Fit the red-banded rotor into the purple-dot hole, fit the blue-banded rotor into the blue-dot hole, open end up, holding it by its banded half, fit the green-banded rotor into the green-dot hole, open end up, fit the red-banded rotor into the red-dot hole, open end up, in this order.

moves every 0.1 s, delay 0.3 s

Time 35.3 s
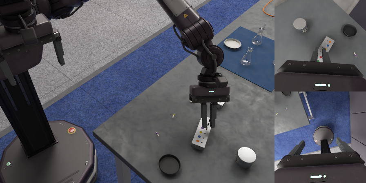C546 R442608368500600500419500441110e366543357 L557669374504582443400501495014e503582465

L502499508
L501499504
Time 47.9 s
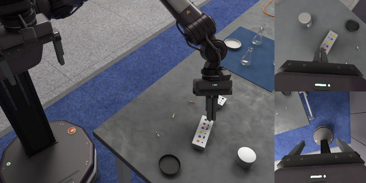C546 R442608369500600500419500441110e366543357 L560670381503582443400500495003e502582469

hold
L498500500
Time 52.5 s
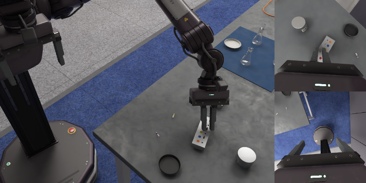C546 R442608369500600500419500441110e366543357 L557672372503582443400500495014e503583464

hold
hold
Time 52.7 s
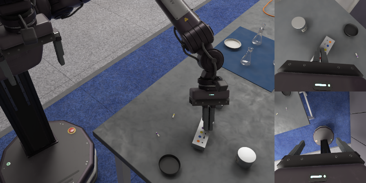C546 R442608369500600500419500441110e366543357 L557672372503582443400500495003e503583464

L498497500
L498494500
L499492501
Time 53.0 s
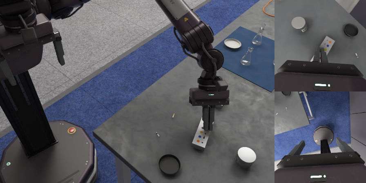C546 R442608369500600500419500441110e366543357 L557672372503582443400500495003e503583464

L499492501
L499492502
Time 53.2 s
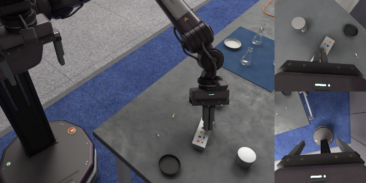C546 R442608369500600500419500441110e366543357 L557671372503582443400500495003e503583464

L499492503
L502494507
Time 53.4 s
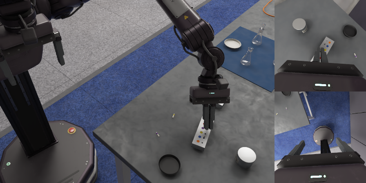C546 R442608369500600500419500441110e366543357 L557670372503582443400500495003e503582464

L503497511
L503500509
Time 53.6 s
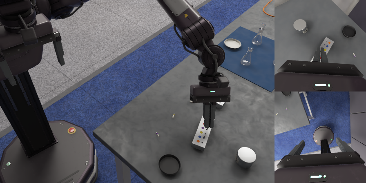C546 R442608368500600500419500441110e366543357 L557668373503582443400500495003e503581464

L501502505
L500503502
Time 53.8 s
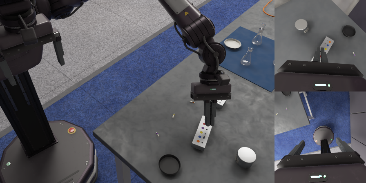C546 R442608368500600500419500441110e366543357 L558668374503582443400500495003e502581465

L499503501
hold
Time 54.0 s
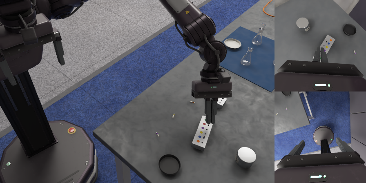C546 R442608369500600500419500441110e366543357 L558668376503582443400500495003e502581467

L498500500
hold
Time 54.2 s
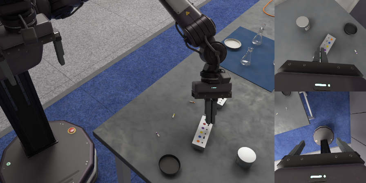C546 R442608369500600500419500441110e366543357 L559669376503582443400500495003e503582467

hold
hold
